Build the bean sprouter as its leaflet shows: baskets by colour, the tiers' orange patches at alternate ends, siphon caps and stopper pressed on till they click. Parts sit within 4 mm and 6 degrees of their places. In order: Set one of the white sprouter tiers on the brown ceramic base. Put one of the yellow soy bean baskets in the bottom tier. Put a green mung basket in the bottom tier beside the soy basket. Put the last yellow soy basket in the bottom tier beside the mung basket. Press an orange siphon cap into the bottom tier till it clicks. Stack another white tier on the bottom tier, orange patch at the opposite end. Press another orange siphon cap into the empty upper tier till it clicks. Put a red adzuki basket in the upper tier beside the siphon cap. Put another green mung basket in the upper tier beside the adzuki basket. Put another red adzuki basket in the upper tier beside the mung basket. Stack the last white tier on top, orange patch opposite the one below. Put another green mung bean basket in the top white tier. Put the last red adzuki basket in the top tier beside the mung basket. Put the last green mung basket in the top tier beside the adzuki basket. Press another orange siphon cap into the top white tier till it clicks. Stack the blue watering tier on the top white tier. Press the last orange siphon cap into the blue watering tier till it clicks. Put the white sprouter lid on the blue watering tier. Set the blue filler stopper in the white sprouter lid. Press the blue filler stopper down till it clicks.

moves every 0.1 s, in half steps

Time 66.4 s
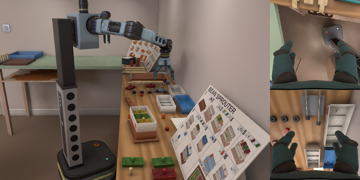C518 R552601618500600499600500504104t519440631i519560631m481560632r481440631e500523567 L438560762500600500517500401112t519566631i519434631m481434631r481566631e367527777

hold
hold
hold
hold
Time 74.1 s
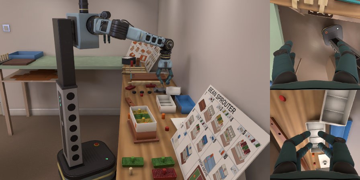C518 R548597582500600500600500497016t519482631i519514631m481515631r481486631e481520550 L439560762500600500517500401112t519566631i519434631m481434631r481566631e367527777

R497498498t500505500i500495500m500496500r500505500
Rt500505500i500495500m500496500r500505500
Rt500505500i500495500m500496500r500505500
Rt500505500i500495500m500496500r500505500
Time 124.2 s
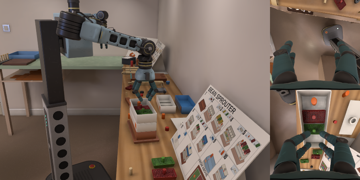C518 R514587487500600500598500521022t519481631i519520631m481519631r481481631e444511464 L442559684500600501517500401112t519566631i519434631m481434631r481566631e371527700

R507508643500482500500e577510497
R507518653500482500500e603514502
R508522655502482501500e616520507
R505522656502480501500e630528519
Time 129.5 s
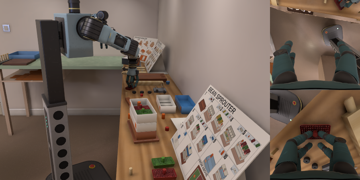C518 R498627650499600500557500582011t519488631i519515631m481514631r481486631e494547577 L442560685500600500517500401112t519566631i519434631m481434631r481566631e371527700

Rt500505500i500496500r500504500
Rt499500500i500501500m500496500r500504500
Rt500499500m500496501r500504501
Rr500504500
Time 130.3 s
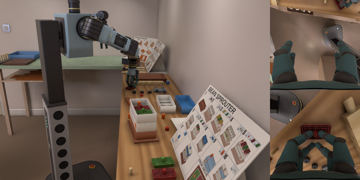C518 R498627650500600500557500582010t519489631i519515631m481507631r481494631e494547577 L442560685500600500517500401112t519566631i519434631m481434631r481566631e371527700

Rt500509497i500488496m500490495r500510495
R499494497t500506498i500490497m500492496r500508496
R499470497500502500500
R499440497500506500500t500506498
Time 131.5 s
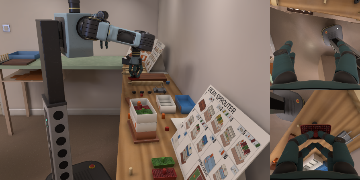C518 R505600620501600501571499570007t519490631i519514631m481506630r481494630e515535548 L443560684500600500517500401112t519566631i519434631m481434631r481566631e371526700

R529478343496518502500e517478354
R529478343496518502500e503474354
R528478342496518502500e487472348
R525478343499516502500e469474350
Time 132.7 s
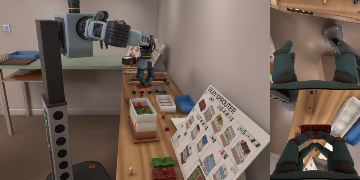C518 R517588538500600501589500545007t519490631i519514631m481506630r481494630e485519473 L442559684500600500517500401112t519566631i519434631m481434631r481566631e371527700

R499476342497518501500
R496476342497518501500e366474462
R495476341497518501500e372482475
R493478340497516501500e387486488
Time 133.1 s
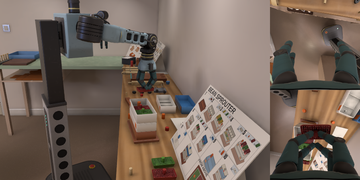C518 R517584510500600501593500536007t519490631i519514631m481506630r481494630e461514464 L442559684500600500517500401112t519566631i519434631m481434631r481566631e371527700

R490478341499516502500e399488496
R491478343497516501500e417492501
R491482353497516501500
R491492368497514501500
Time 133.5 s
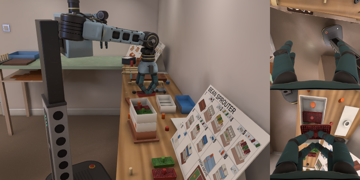C518 R516580484500600501596500527007t519490631i519514631m481506630r481494630e445513464 L442559684500600500517500401112t519566631i519434631m481434631r481566631e371527700

R492512391497512501500
R494532416497510501500
R495548443498510499500
R496554466498508499500
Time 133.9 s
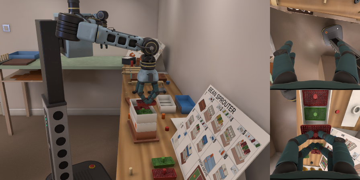C518 R516586470499600501598500520007t519490631i519514631m481506630r481494630e442512464 L442559684500600500517500401112t519566631i519434631m481434631r481566631e371526700

R497540483
hold
hold
hold
hold
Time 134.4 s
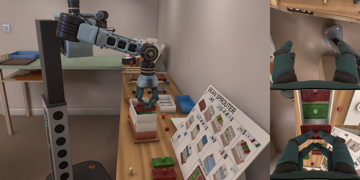C518 R516590469500600500598500519007t519490631i519514631m481506630r481494630e443513464 L442559684500600500517500401112t519566631i519434631m481434631r481566631e371527700

hold
R499500502
R499500504
hold
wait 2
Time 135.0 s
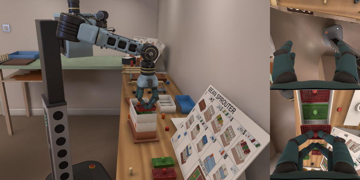C518 R516590469500600500598500519007t519490631i519514631m481506630r481494630e443513464 L442559684500600500517500401112t519566631i519434631m481434631r481566631e371527700

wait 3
R496500502
R495506504
R493524503e503510499
R496542502
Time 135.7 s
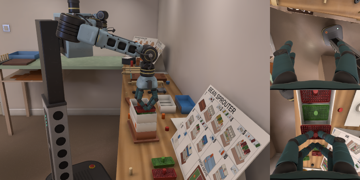C518 R515593470500600500598500519007t519490631i519514631m481506630r481494630e443513464 L442559684500600500517500401112t519566631i519434631m481434631r481566631e371527700

R497548501
R498544499
R497536501
R497528501
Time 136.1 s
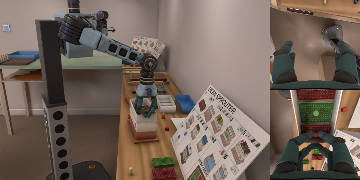C518 R515601470499600500598501519007t519490631i519514631m481506630r481494630e446515464 L443559684500600500517500401112t519566631i519434631m481434631r481566631e371527700

R497516501
hold
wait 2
Rt500503499i500494498m500495498r500504498
Rt500501500i500501500m500499500r500499500
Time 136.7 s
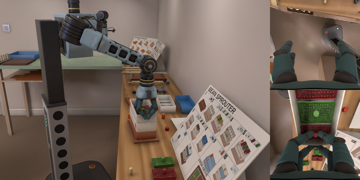C518 R515602470500600500598500519008t519490631i519514631m481506630r481494630e446515464 L442559684500600500517500401112t519566631i519434631m481434631r481566631e371527700

Rt500498500i500502500m500502500r500498500
Rt500496500i500504500m500504500r500496500
Rt500491500i500508500m500511500r500490500
R500494500t500492500i500508500r500490500
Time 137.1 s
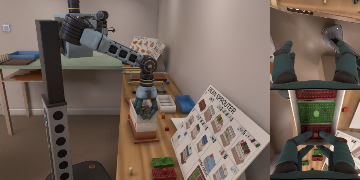C518 R515602470500600500598500519019t519484631i519520631m481512631r481488631e446515464 L442559684500600500517500401112t519566631i519434631m481434631r481566631e371527700

R500470500i500503500m500509500r500491500
R499444502500502500500t500498500i500498500
R500416507500504500500e476492503
R508404520500504500500
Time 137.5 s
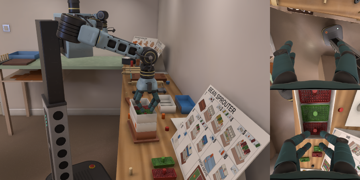C518 R516592470500600500598500518023t519481631i519520631m481519631r481481631e444513464 L442559684500600500517500401112t519566631i519434631m481434631r481566631e371527700

R528422548500504500500
R548456579500504500500t500494500i500506500m500506501r500494501
R564496604500506500500t500482500i500518500m500518501r500482501
R571524619t500471500i500529500m500529500r500470500
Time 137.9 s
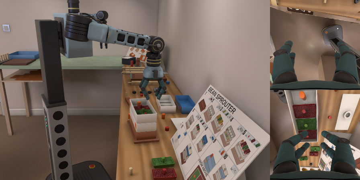C518 R524585485500600499599500515042t519470632i519528631m481528632r481472632e450513464 L442559684500600500517500401112t519566631i519434631m481434631r481566631e371527700

R574538623502506501500t500466500i500535500m500535500r500465500e615524508
R571542626r500473499
R566542627501506498500t500487499
R559542630m500507499
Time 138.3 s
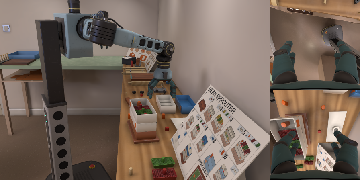C518 R537593507499600499599501512100t519442631i519558632m481557632r481442631e472517467 L443559684500600501517500401112t519566631i519434631m481434631r481566631e371527700

R552544633502506497500
R547544636
R540546636501504498500
R533548639501504498500
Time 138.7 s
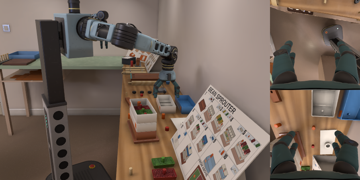C518 R545601531499600500600501509102t519441631i519559631m481559631r481441631e492522478 L443559684500600501517500401112t519566631i519434631m481434631r481566631e371527700

R526548639501506498500e593530590
R521546640e583528595
R516544632501504496500e572526597
R514542618501504496500
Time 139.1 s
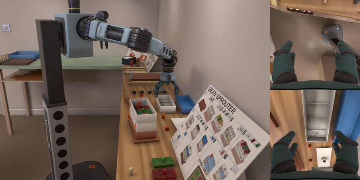C518 R549610555499600499600501506102t519441631i519559631m481559631r481441631e507527494 L443560684500600500517500401112t519566631i519434631m481434631r481566631e371527700

R511542587
R508542556501504498500
R502530526
R499516509
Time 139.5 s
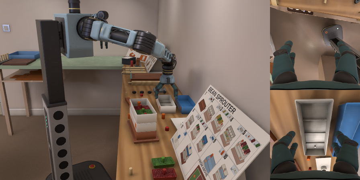C518 R550616565500600499600501504102t519441631i519559631m481559631r481441631e512531505 L443560685500600500517500401112t519566631i519434631m481434631r481566631e371527700

hold
R498500499
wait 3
R499498497
hold
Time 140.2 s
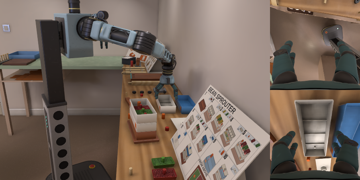C518 R550616566500600500600500504102t519441631i519559631m481559631r481441631e512532506 L443559684500600500517500401112t519566631i519434631m481434631r481566631e371527700

hold
hold
R498500499
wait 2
R497514498
R497528498
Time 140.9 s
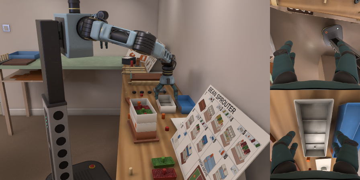C518 R550618565500600500600500504102t519441631i519559631m481559631r481441631e512532506 L442559684500600500517500401112t519566631i519434631m481434631r481566631e371527700

R495538497
R497536498503498499500t500505500i500496500m500495500r500505500
R497524498
Rt500505500r500505500
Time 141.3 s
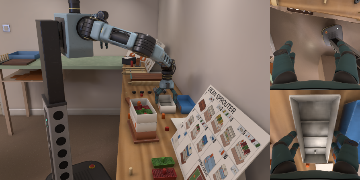C518 R550623565500600500600500504096t519445631i519557632m481556631r481444631e512534507 L443559684500600500517500401112t519566631i519434631m481434631r481566631e371527700

Rt500504500i500496500m500496500r500505500
Rt500505500i500496500m500496500r500505500
Rm500496500r500505500
Rt500505500i500496500m500501500r500505500
Rt500503501i500496501m500495501r500505501
Rt500510501i500484501m500483501r500515501
Rt500516500i500473500m500471500r500525500
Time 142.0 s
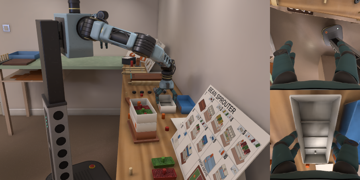C518 R550624565500600501600500504085t519450631i519552632m481552631r481450631e512535507 L443559684500600500517500401112t519566631i519434631m481434631r481566631e371527700

R498494496t500518500i500471500m500470499r500528499
R495472487500498500500
R494440474500494500500
R492402456500490500500
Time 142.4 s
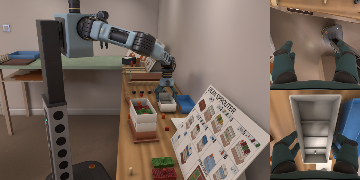C518 R549617563500600501600500506084t519451631i519551632m481551631r481451631e511533504 L443560685500600500517500401112t519566631i519434631m481434631r481566631e371527700

R489374442500486500500
R488358436500484500500
R488358436500484500500
R490378444499488502500
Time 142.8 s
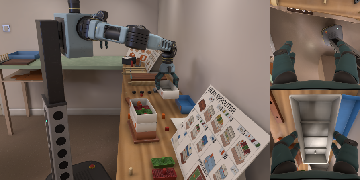C518 R547593552501600501599499516084t519451631i519551632m481551631r481451631e505524490 L442559684500600500517500401112t519566631i519434631m481434631r481566631e371527700

R490406457499490502500
R495442475
hold
R498490496
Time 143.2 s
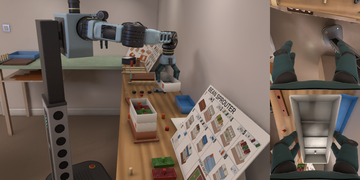C518 R547584547501600501598499519084t519451631i519551632m481551631r481451631e501521486 L443559684500600500517500401112t519566631i519434631m481434631r481566631e371527700

hold
hold
hold
hold
B498498500
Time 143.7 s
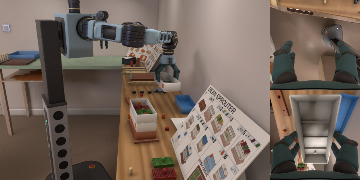C518 R547584547500600501598500519084t519451631i519551632m481551631r481451631e501521485 L443559684500600500517500401112t519566631i519434631m481434631r481566631e371527700

B491491500
B482481500
R495498489500500500500 B474472500
B467464500
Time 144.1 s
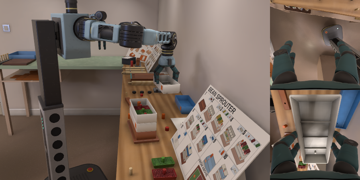C518 R544584536500600500598500519084t519451631i519551632m481551631r481451631e498521475 L439560673500600500517500401112t519566631i519434631m481434631r481566631e368526690

R498500489 B461459500
B458456500
B458456499
B460457499
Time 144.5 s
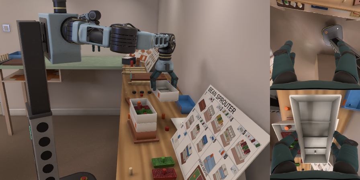C518 R537584509500600500598500519084t519451631i519551632m481551631r481451631e492521451 L433559646500600501517501401112t519566631i519434631m481434631r481566631e362527665

B464462500
B470468500
B477476500
B486485500
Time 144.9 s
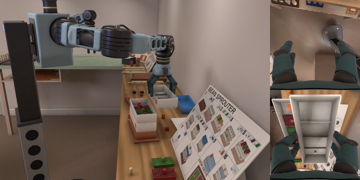C518 R533584491500600501598500519084t519451631i519551632m481551631r481451631e488521432 L429559628500600501517501401112t519566631i519434631m481434631r481566631e358527646

hold
hold
hold
hold
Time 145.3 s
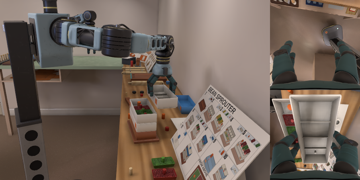C518 R533584492500600500598500519084t519451631i519551632m481551631r481451631e487521430 L429560630500600500517500401112t519566631i519434631m481434631r481566631e357527644

hold
hold
hold
hold
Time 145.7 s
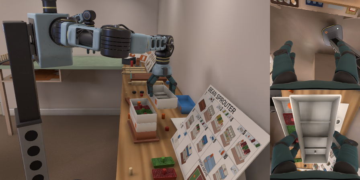C518 R533584491500600501598500519084t519451631i519551632m481551631r481451631e487521430 L429559628500600501517501401112t519566631i519434631m481434631r481566631e357527644

hold
hold
hold
hold
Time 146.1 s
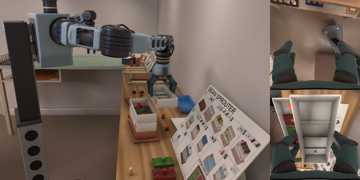C518 R533584492500600500598500519084t519451631i519551632m481551631r481451631e487521430 L429559629500600500517500401112t519566631i519434631m481434631r481566631e357527644

hold
hold
hold
hold
hold
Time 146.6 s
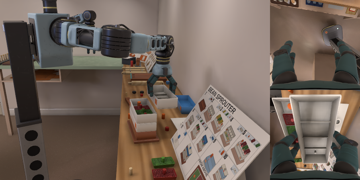C518 R533584491500600500598500519084t519451631i519551632m481551631r481451631e487521430 L429559629500600500517500401112t519566631i519434631m481434631r481566631e357527644

hold
R496498499
hold
hold
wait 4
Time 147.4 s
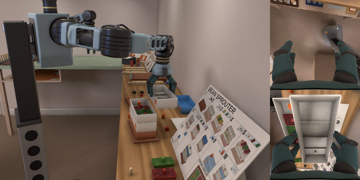C518 R533584492500600500598500519084t519451631i519551632m481551631r481451631e487521430 L429559629500600500517500401112t519566631i519434631m481434631r481566631e357527644

R477500499
R451504498
R420508496
R403510497
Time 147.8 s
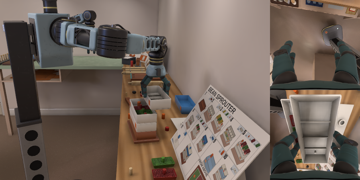C518 R524585491500600500598499519084t519451631i519551632m481551631r481451631e484521427 L429559629500600500517500401112t519566631i519434631m481434631r481566631e357527644

R407508497
R425508500
R454504500
hold
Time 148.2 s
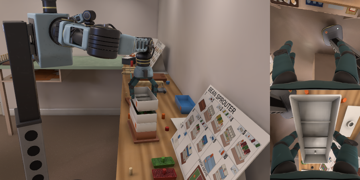C518 R512586491501600500598499519084t519451631i519551632m481551631r481451631e479521422 L429559629500600500517500401112t519566631i519434631m481434631r481566631e357527644

hold
hold
hold
hold
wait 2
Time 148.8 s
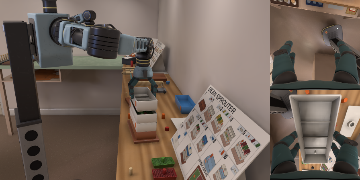C518 R512587491500600500598500519084t519451631i519551632m481551631r481451631e479521422 L429559629500600500517500401112t519566631i519434631m481434631r481566631e357527644

R498508499
R498516499
R497524498
R497522498
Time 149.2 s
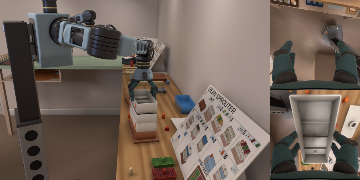C518 R512590491500600500598500519084t519451631i519551632m481551631r481451631e479521423 L429559629500600500517500401112t519566631i519434631m481434631r481566631e357527644

R497516498
R498506499
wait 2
Rt500513500i500479500m500478500r500520499
R498498499t500504501i500493501m500493501r500507501
R498498499498500499500t500499500i500501500m500501500r500499500
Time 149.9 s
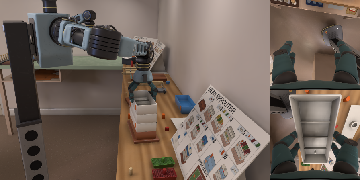C518 R512591491500600500598500519086t519450631i519552631m481552631r481450631e479521423 L429559629500600500517500401112t519566631i519434631m481434631r481566631e357527644

Rt500497500i500503500m500503500r500497500
Rt500495500i500505500m500505500r500495500
R498494499500500500500t500491500i500509500m500508500r500491500
R498470499i500506500m500506500r500493500
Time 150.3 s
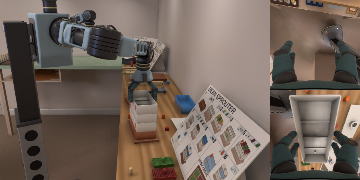C518 R512590491500600500598500519100t519443631i519558632m481558631r481443631e479521423 L429559629500600500517500401112t519566631i519434631m481434631r481566631e357527644

R498442496500498500500t500496500i500502500m500503500
R496420478r500499500
R495418451500498500500t500506500i500495500m500495500r500506500
R493448411500496500500t500511500i500489500m500489500r500512500
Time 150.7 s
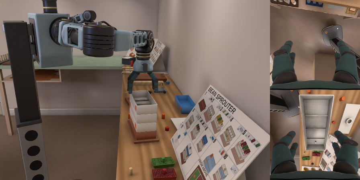C518 R512577486501600500598499520098t519443631i519557632m481558631r481443631e475519420 L429560629500600500517500401112t519566631i519434631m481434631r481566631e357527644

R492486373499496502500t500511500m500489500e399488446
R491514351499496502500t500511500i500490500m500489500r500511500e384492450
R490526345499496502500t500511500i500490500m500489500r500511500
R489530342t500511500i500490500m500489500r500511500
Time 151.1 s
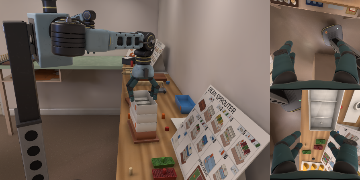C518 R511579460500600500597500523071t519458631i519545632m481545631r481457631e456517411 L429559629500600500517500401112t519566631i519434631m481434631r481566631e357527644

R489530342497496501500t500511500i500490500m500489500r500511500
R489530342498496499500t500511500i500489500m500489500r500511500e416490491
R489530342498496499500t500512500i500489500m500489500r500512500e430494496
R489530342498496499500t500512500i500489500m500488500r500512500e445498499
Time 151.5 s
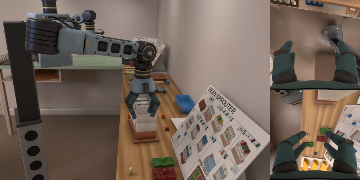C518 R510585433500600501597500525046t519471632i519533632m481532632r481469631e440515408 L429559629500600500517500401112t519566631i519434631m481434631r481566631e358527644

R489530342497496501500t500512500i500488500m500488500r500512500e464500500
R489532342497496501500t500506499i500487499m500488499r500506499e476502500
R490536345497496501500t500504499i500493499m500494499r500506499e493506500
R489554352496496499500t500502500i500494500m500495500r500504500e506516499
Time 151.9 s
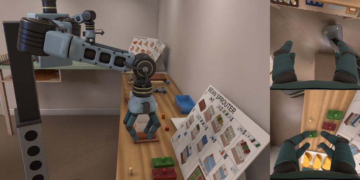C518 R509591405500600501596500528026t519480631i519522631m481521631r481478631e435516408 L429559629500600500517500401112t519566631i519434631m481434631r481566631e358527644

R491576368497496498500t500505499i500495498m500495498r500507498
R493606401497496498500t500501500i500498500m500498500r500502500
R495626433496496499500i500499500
R495618465496496499500
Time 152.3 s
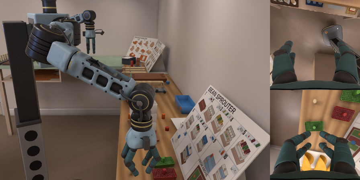C518 R508607390500600501596500530021t519482631i519519631m481519631r481481630e441521408 L429559628500600500517500401112t519566631i519434631m481434631r481566631e358527644

R496594485
R496556495
R498524499498498499500
hold
